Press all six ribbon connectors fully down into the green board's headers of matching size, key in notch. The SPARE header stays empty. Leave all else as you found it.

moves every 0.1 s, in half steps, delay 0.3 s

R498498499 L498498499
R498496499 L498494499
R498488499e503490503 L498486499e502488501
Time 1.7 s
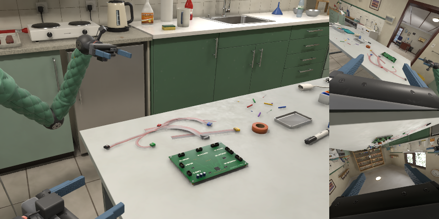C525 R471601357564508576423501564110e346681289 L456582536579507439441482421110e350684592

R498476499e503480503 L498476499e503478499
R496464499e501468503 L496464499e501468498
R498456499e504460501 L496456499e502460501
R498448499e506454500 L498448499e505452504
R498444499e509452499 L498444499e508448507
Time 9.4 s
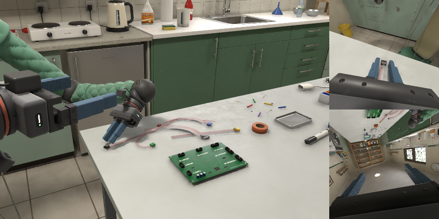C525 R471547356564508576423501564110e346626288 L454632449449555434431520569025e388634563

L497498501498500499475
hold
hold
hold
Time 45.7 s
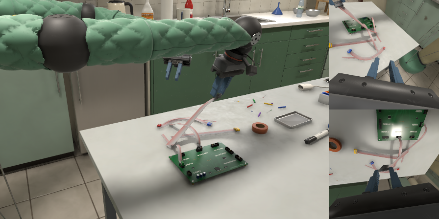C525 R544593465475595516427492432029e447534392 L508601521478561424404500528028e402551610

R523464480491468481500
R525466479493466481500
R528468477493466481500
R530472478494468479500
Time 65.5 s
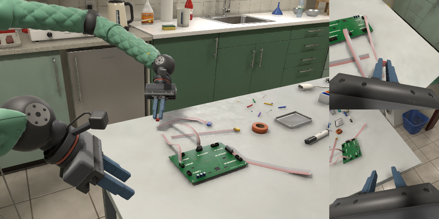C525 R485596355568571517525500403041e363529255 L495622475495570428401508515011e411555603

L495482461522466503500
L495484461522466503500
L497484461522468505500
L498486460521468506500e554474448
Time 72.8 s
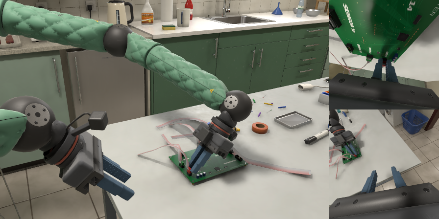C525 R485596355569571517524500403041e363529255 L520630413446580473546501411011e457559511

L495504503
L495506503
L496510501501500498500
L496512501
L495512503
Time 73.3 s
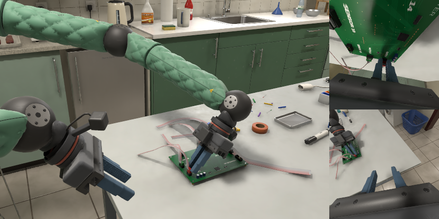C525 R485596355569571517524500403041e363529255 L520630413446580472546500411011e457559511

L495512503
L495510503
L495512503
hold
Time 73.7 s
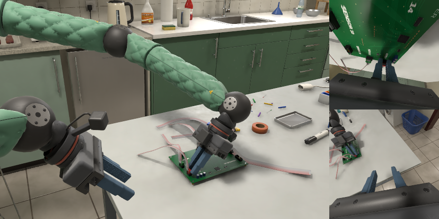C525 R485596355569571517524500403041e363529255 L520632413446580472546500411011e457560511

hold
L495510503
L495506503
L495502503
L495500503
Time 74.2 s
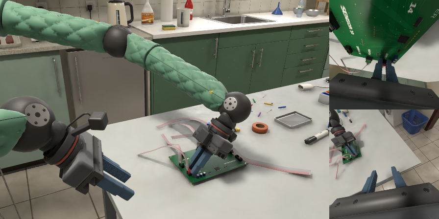C525 R485596355569571517524500403041e363529255 L520632413446580472546500411011e457560511

hold
hold
L495502503
L495504503
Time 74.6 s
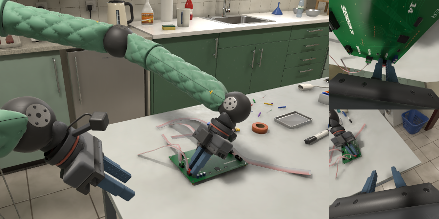C525 R485596355568571517524500403041e363529255 L520632413447580472546500411011e457560511

hold
L495502503500500500510
L495500503500500500508
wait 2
L498494499
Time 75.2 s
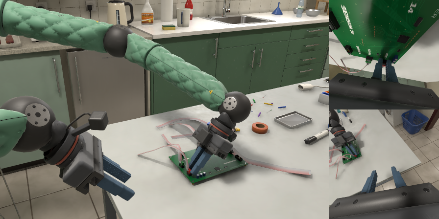C525 R485596355569571517524500403041e363529255 L520632413447580472547500411017e457560512

L497476501
L496460501
L489464496
L479486494
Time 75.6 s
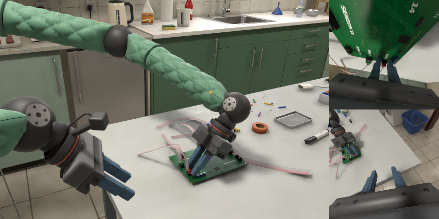C525 R485596355569571517524500403041e363529255 L520632413447580473546501411019e457560512

L483498495
L492498500
hold
L497496501498500499488
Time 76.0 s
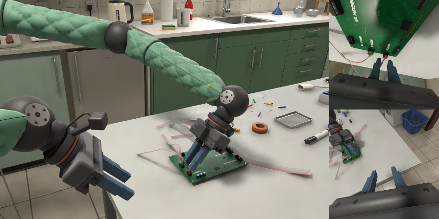C525 R485596355569571517524500403041e363529255 L517627411447580473546500411019e457557514

hold
L497498503
hold
L499500502
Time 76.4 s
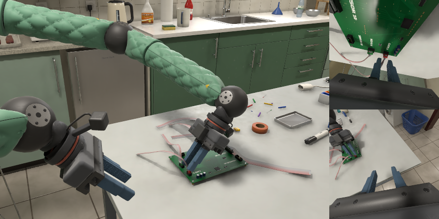C525 R485596355569571517524500403041e363529255 L517627411447580472546500411004e457558515

L499502502
L497506501
L497508503
L497506501
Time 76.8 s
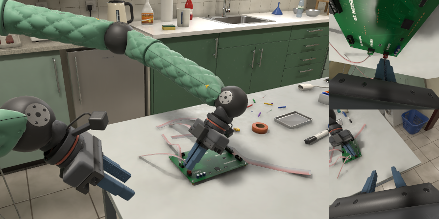C525 R485596355569571517524500403041e363529255 L517627411447580472546500411004e457558514

L497510501
L497512501
hold
L497506503
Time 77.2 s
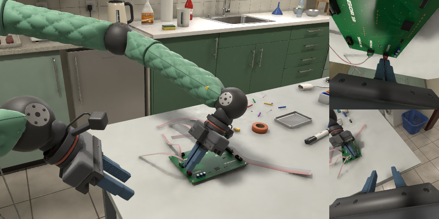C525 R485596355569571517524500403041e363529255 L517628411447580472546500411004e457558514

L497494503
L497488503
L497488501501500498500
hold
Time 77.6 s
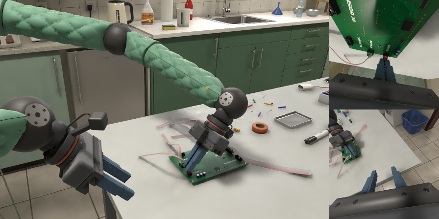C525 R485596355569571517524500403041e363529255 L517628411446580472546500411004e457559514

hold
hold
hold
hold
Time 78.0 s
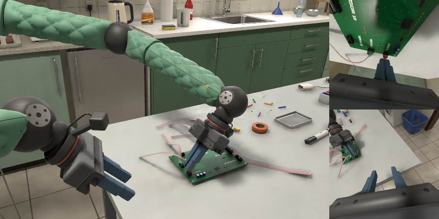C525 R485596355569571517524500403041e363529255 L517627411447580472546500411004e457558515

L499498504
hold
hold
hold
L511468512504500495511
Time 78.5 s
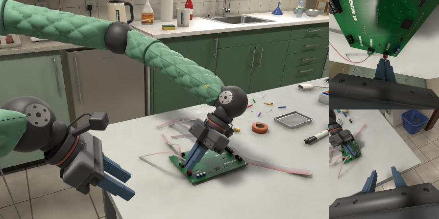C525 R485596355569571517524500403041e363529255 L517627411447580472546500411004e457558515

L523440520506500487515
L527424529511500476500
L522434536514500469507
L525450548515500465500e502438526
L530468559516500463504
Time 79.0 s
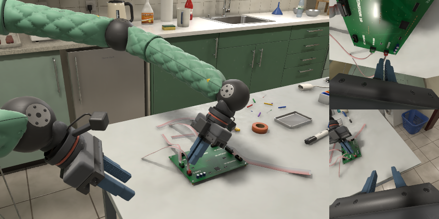C525 R485596355569571517524500403041e363529255 L521620414452584475546500411019e458550518

L532482564516502463500
L534488567516502463505
L534492567514500462500
L534494567511500464504
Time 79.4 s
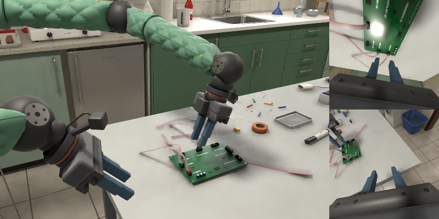C525 R485596355569571517524500403041e363529255 L526611424475596485546498411027e457537529

L532496566511502464500
L532496566512502462500
L532498566512500462500
L534504567512502462500
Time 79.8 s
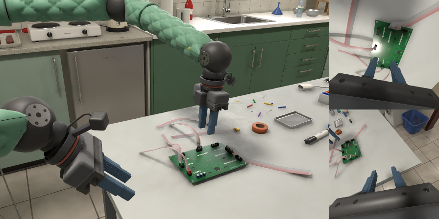C525 R485596355569571517524500403041e363529255 L534610438501600494544494411036e454530540

L534508567509502463500
L532510564507502463500e489502530
L532512564507502463500e490504526
L532516564508504461500e490512526
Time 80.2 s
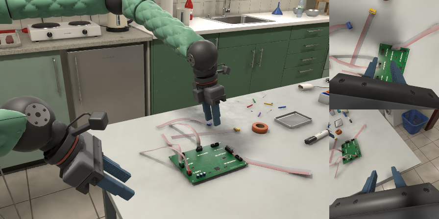C525 R485596355569571517524500403041e363529255 L540611449525597502542491410036e452526547

L532518560508504461500e490522524
L531524562508504461500e491528522
L532528560506504460500
L530528558505504464500
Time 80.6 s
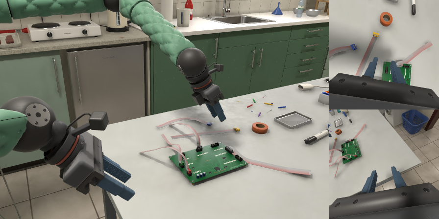C525 R485596355569571517524500403041e363529255 L548614463550586506536485408036e448525556

L523528547506504468500
L517518534503502476500
L507512519500502485500
L501500509
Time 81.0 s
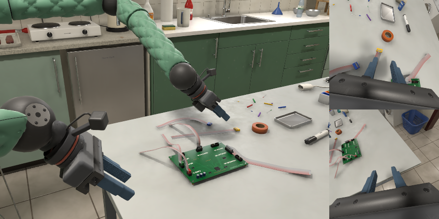C525 R485596355569571517524500403041e363529255 L556620476574567508528481406036e444533565

L497498503501500498500
L497496501
hold
hold
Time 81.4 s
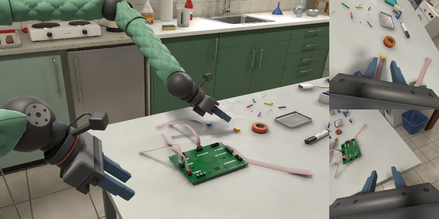C525 R485596355569571517524500403041e363529255 L557623479579560508525479406036e443536567

hold
L517512505500500500496e511512476
L536526507e521522460
Re513500506 L542534507e519528460
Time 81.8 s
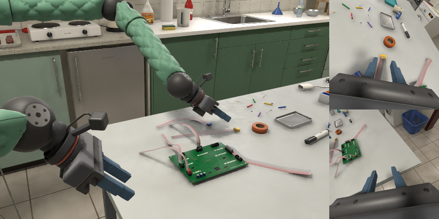C525 R485596355569571517524500403041e363529255 L557623479580560508525479406036e443536567

L536534507e519528460
L527524508e514524467
L517518505
L508510502
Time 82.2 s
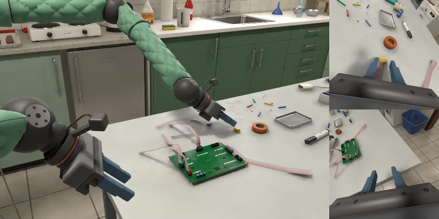C525 R485596355569571517524500403041e363529255 L565629480580560509526480405032e445539561

L505504504
hold
L499500502
hold
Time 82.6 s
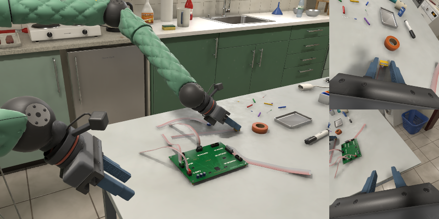C525 R485596355569571517524500403041e363528255 L568633481580560508525480405032e446542559

L497498501500500500468
hold
hold
hold
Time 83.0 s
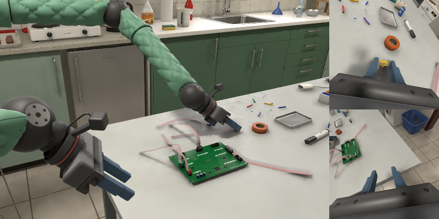C525 R485596355569571517524500403041e363528255 L568633481580560508525480405032e446542559

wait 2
L499492502
L499484502
L497474501
L497464503
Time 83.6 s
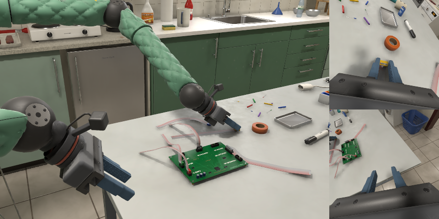C525 R485596355569571517524500403041e363528255 L568633481580560509525480405024e446542559

L497468503
L499480502
Le507502483
hold
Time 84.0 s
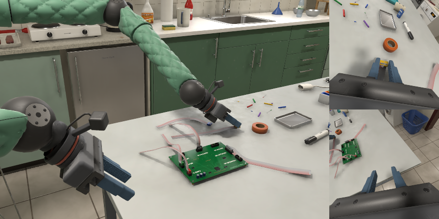C525 R485596355569571517524500403041e363528255 L568628481580560509525480405024e446539561

hold
hold
hold
hold
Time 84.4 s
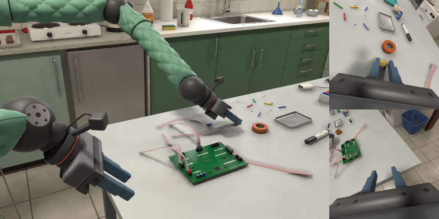C525 R485596355569571517524500403041e363528255 L569627481580560508525480405024e446538560

L497496503
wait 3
L494488498498510512500
L489476496497522524500
L485468493497526529500
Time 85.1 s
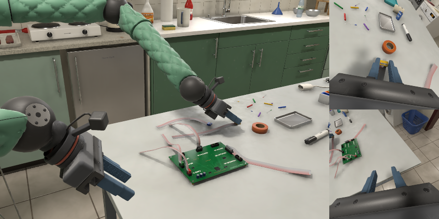C525 R485596355569571517524500403041e363528255 L568626481580560509525480405024e446538561

L481472492499528529500e506452487
L482474490501528530500
L483476493501526530500
L480478490503526530500
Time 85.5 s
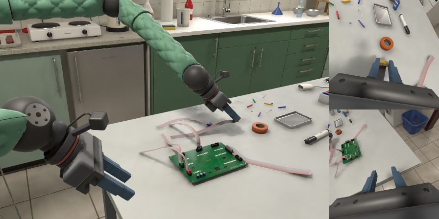C525 R485596355569571517524500403041e363528255 L566622479567574495512482402024e445528563

L478480489505526531500
L477480487506526529500
L475484486508528530500
L475488486508528528500
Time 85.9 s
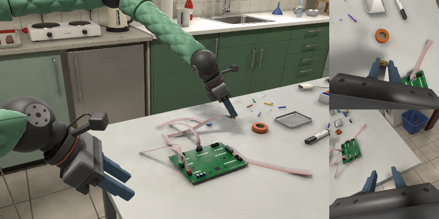C525 R485596355569571517524500403041e363528255 L563618477551585487499485401024e445523562

L474490488509528526500
L473494485511528526500
L473496485513526527500
L474498484513526525500
